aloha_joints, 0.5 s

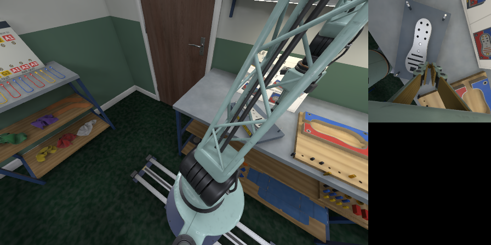R joints 106 17 128 -2 35 -71, -125 -521 107, -2 0 -100, -54 -84 1, 10. Torso joints 21. Base. Camera 23 147 595, 36 -52 -77, -83 -56 0
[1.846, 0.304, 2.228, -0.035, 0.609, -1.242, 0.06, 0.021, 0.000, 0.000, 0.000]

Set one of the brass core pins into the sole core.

[1.655, 0.325, 2.180, -0.002, 0.633, -1.070, 0.00, 0.021, 0.000, 0.000, 0.000]
